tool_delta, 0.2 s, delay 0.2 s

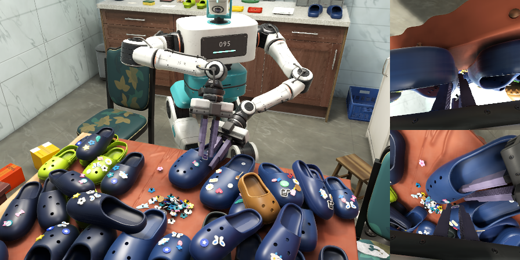R 33 636 904, -13 87 -48, 96 24 17, 19. L 43 695 925, -54 36 -76, 82 0 -58, 18. Camera 732, 0 52 85, 100 0 0

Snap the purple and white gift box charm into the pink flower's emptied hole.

R503498506502502501497 L500500500
